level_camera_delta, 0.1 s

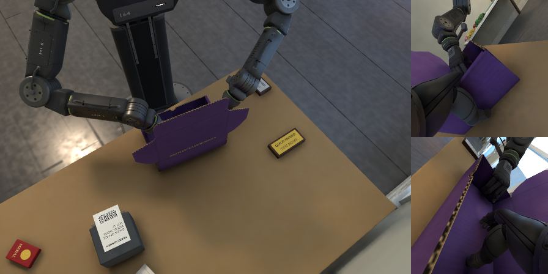R -104 1025 521, 3 98 -22, 99 0 12, 70, tips 9 1 104, 17 86 104, 3 82 105, -11 81 102, -23 81 90. L 33 1023 594, -8 97 -23, 89 17 42, 7, tips 13 -16 103, 17 -36 96, 5 -37 96, -9 -37 94, -25 -74 92. Base. Camera 1038, 1 88 47, 100 -1 0

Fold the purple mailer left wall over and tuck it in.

R498505500501499500498t504498500i501494501m500498500r500499500l500501499 L504512503501500500493t502495501i499505497m499503498r500503498l500501500 B500500500
